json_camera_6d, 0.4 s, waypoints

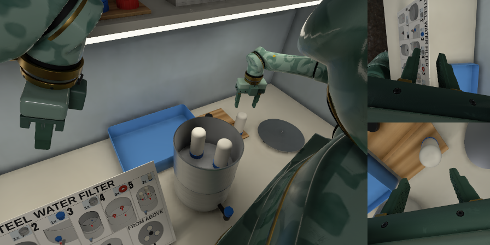R 268 -79 938, -4 73 68, 100 0 6, 67. L -227 18 351, -45 67 59, -26 -73 63, 28. Base. Camera 784, 3 -72 -69
{"right": {"position": [0.268, -0.079, 0.938], "rotation": [-0.046, -0.679, 0.732, 0.998, -0.004, 0.059], "gripper": 0.067}, "left": {"position": [-0.227, 0.018, 0.351], "rotation": [-0.854, -0.126, -0.505, -0.262, -0.735, 0.626], "gripper": 0.028}, "base": [0.000, 0.000, 0.000]}

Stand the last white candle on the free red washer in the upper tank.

{"right": {"position": [0.271, -0.016, 1.017], "rotation": [-0.089, -0.690, 0.718, 0.995, -0.030, 0.095], "gripper": 0.067}, "left": {"position": [-0.227, 0.018, 0.351], "rotation": [-0.854, -0.126, -0.505, -0.262, -0.734, 0.627], "gripper": 0.028}, "base": [0.000, 0.000, 0.000]}
